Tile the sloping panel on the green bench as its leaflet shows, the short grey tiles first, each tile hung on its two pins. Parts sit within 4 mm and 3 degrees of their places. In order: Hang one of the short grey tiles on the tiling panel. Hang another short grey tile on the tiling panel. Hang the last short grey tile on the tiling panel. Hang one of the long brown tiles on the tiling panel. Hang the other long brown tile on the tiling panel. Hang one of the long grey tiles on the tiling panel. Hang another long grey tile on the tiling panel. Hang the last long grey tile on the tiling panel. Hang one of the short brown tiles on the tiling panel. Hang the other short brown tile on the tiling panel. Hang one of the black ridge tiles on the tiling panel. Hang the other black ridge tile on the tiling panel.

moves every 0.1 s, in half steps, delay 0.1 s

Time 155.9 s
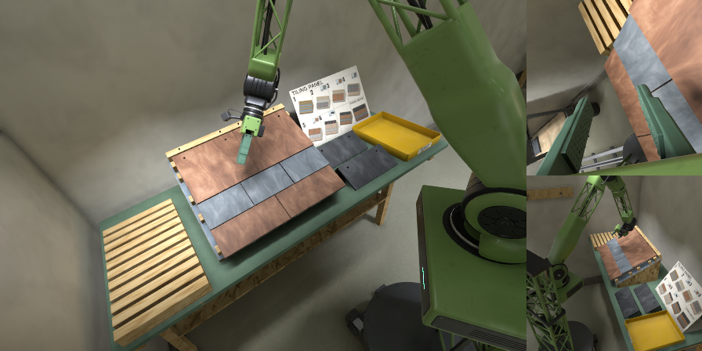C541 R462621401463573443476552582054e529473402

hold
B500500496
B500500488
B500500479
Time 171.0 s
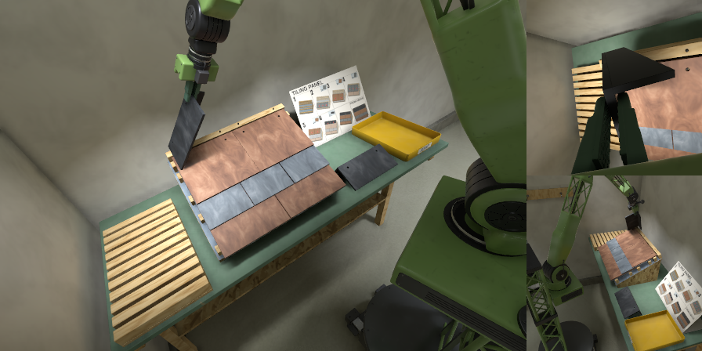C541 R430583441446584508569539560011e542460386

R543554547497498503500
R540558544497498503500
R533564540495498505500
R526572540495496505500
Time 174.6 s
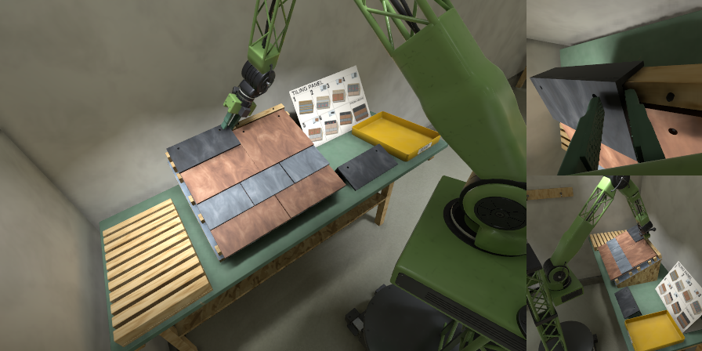C541 R445624465435576496559553561031e533481421

R560436479500488500500
R570430465502480501500
R577436454502474501500
R585448446499472502500
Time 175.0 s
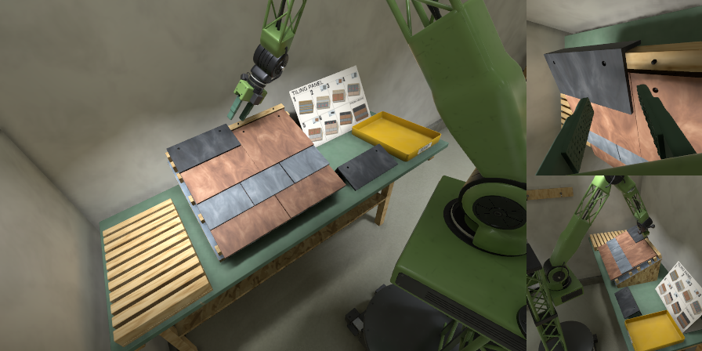C541 R457611460435575490551553568054e543472416

R592460444499470502500
R595482441501468502500
R597502439501466502500
R595522441500466500500
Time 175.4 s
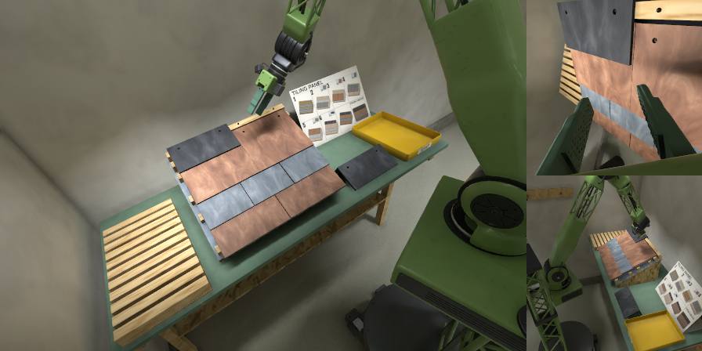C541 R480605446438574475531553579054e559462410

R592540444500468500500
R585556446500470500500
R581568452499472502500
R577574454499474502500
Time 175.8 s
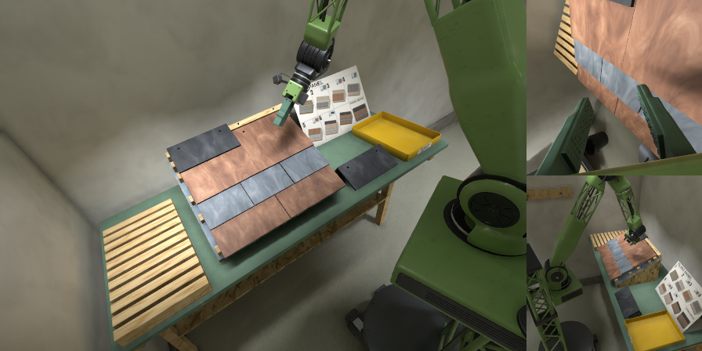C541 R498616434444574463512552584054e562465417

R574576456500476500500
R572574457500476500500
R566568462500478500500
R549552472500484500500
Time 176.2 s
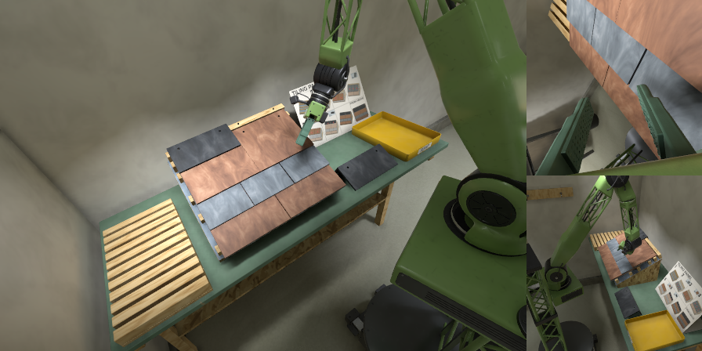C541 R514631425450573454497552585054e560473430

R532534480502488499500
R518518488
hold
hold
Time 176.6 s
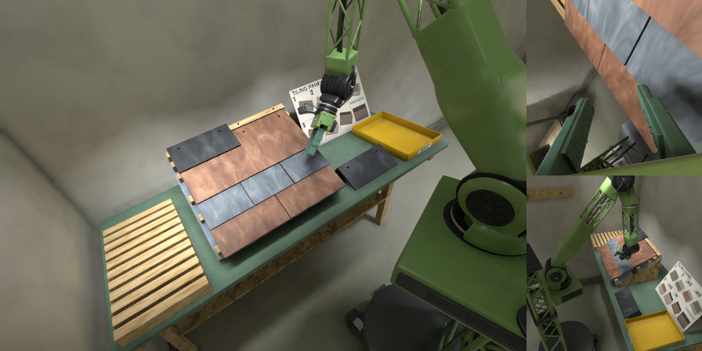C541 R518636423452574452493551586054e559476434

hold
B500500497
B500500490
B500500479
B500500467
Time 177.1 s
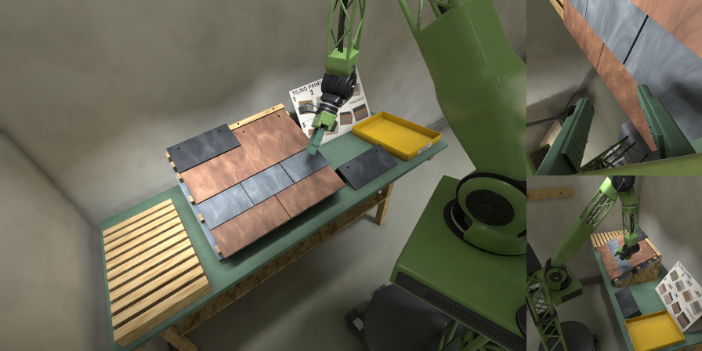C541 R519636424452574453494551586054e561476435

B500500456
B500500447
B500500439
B500500433
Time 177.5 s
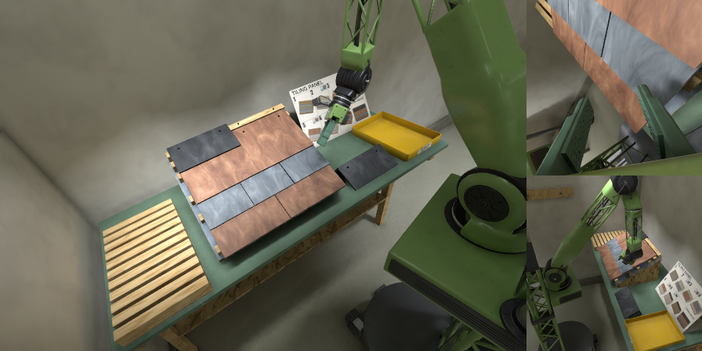C541 R534636438446574460507551586054e579476444

B500500428
B500500424
B500500422
B500500422
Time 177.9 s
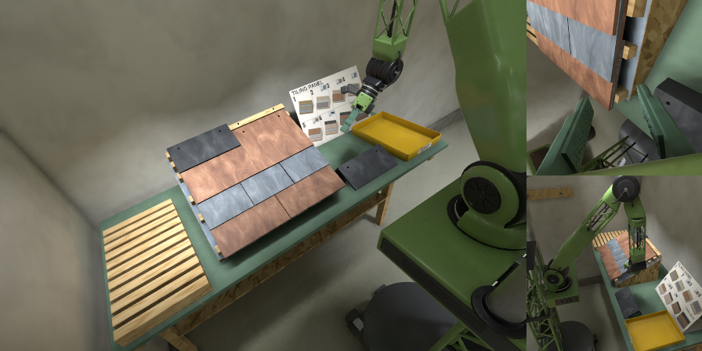C541 R556636454439574471523551583054e599476450

B500500424
B500500427
B500500432
B500500438
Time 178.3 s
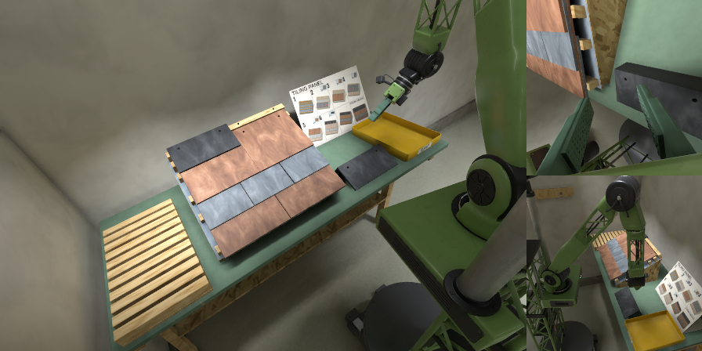C541 R590636467434574488544551574054e633476452

B500500447
B500500456
B500500466
B500500477
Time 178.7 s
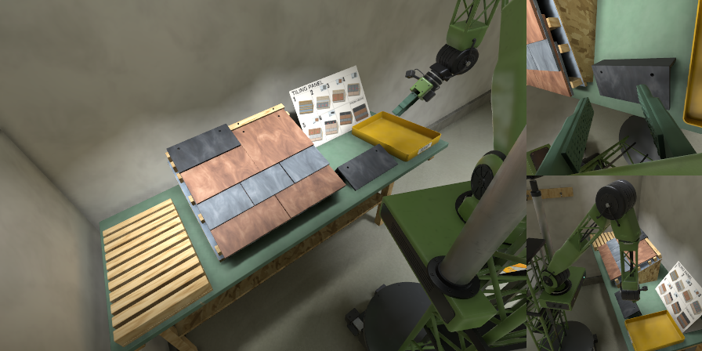C541 R611636470433574498554551566054e650476450

B500500488
hold
hold
hold
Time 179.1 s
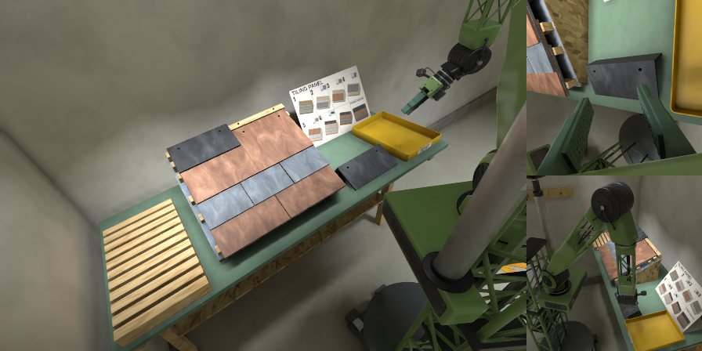C541 R615636471433574501557551565054e652476449

R500500500499500502500
hold
hold
hold
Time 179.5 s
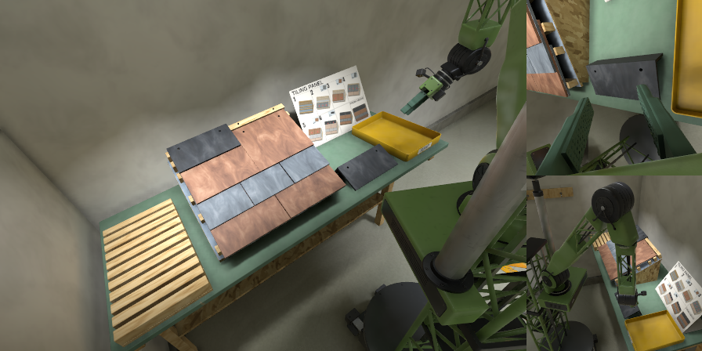C541 R615636471432573500556552565054e652476449

R500514500
R502534501
R504556501
R504574501
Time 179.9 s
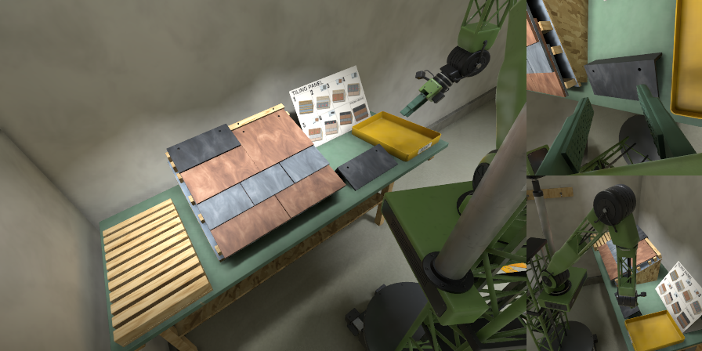C541 R615639471432573500556552565054e653479453

R504586501
R504592501500502500500
R504588501
R504578501
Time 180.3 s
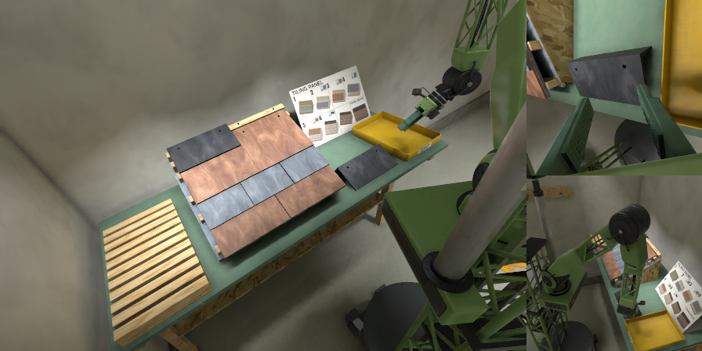C541 R616657471432573501556552564054e659495469

R502556501501500498500
R502536501
R500518500
hold
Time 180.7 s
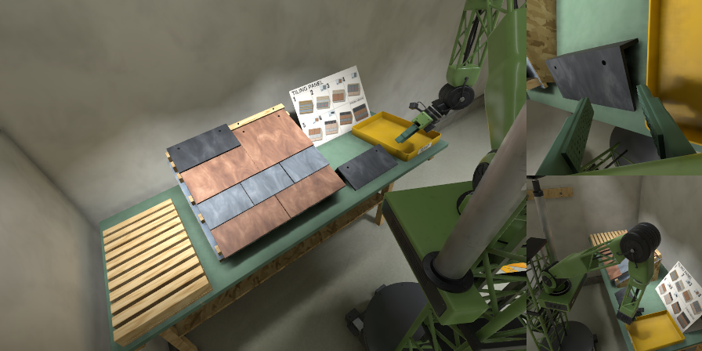C541 R617671471432573501557552564054e663509480

R501500498
hold
R499500502
R488504507
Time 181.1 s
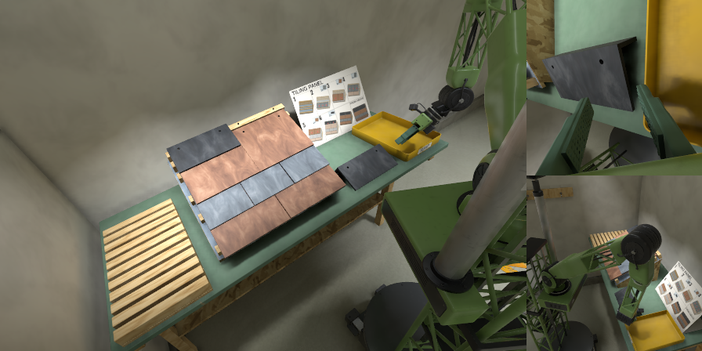C541 R617671471432574501557552564054e663509480

R474512512
R460522516500502500500
R451526520
R454528517
